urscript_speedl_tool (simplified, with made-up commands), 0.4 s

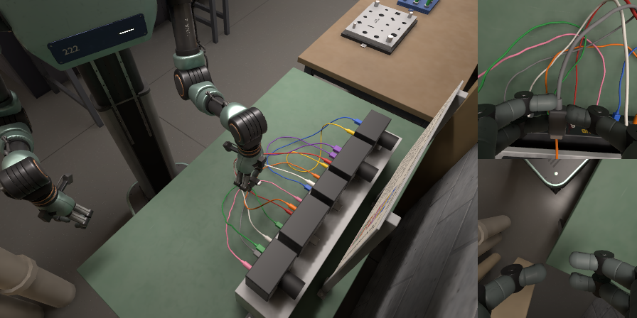R -467 784 340, 0 100 0, 99 0 -15, 21, tips 0 -19 130, 12 19 130, -12 18 131. L 26 770 459, 6 100 -4, 59 -1 81, 8, tips 0 15 129, 12 -8 130, -12 -13 130. Base. Camera 954, -1 82 57, 100 2 0

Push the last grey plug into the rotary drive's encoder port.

right: speedl(in_tool([0.001, 0.007, 0.000, 0.01, 0.00, 0.00]), a=5)
right: rq_move(213)
right: set_thumb([0.000, 0.000, 0.000])
right: set_index([0.000, 0.000, 0.000])
right: set_middle([0.000, 0.000, 0.000])
left: speedl(in_tool([-0.005, 0.004, 0.003, 0.00, 0.00, 0.00]), a=5)
left: rq_move(255)
left: set_thumb([0.000, 0.000, 0.000])
left: set_index([0.000, 0.000, 0.000])
left: set_middle([0.000, 0.000, 0.000])
set_base([0.000, -0.003, -0.012])
